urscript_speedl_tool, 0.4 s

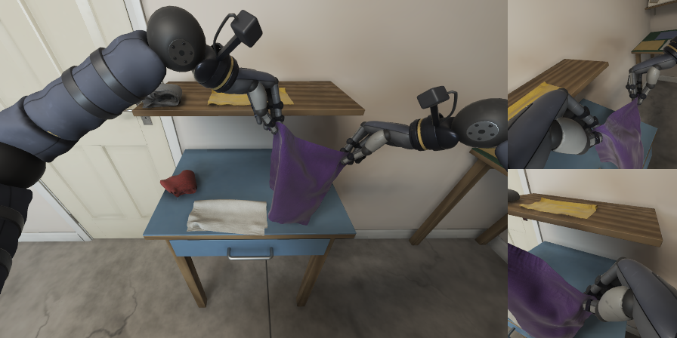R 217 267 386, -58 81 4, -9 -12 99, 0, tips 14 40 125, 21 52 126, 4 50 125, -12 47 121, -28 49 109. L 46 179 377, 41 91 -5, -55 20 -81, 0, tips 14 -38 125, 21 -51 126, 4 -48 126, -13 -47 122, -27 -49 109. Base. Head 0 38. Camera 1330, 0 62 79, 100 0 0

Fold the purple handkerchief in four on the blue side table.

speedl(in_tool([-0.048, -0.032, -0.068, -0.12, -0.53, -0.01]), a=5) # right
rq_move(255) # right
set_thumb([0.000, 0.000, 0.000]) # right
set_index([0.000, 0.000, 0.000]) # right
set_middle([0.000, 0.000, 0.000]) # right
set_ring([0.000, 0.000, 0.000]) # right
set_little([0.000, 0.000, 0.000]) # right
speedl(in_tool([0.003, 0.015, 0.063, 0.20, -0.01, -0.44]), a=5) # left
rq_move(255) # left
set_thumb([0.000, 0.000, 0.000]) # left
set_index([0.000, 0.000, 0.000]) # left
set_middle([0.000, 0.000, 0.000]) # left
set_ring([0.000, 0.000, 0.000]) # left
set_little([0.000, 0.000, 0.000]) # left
set_base([0.000, 0.000, 0.000])
set_head([0.00, 0.00])
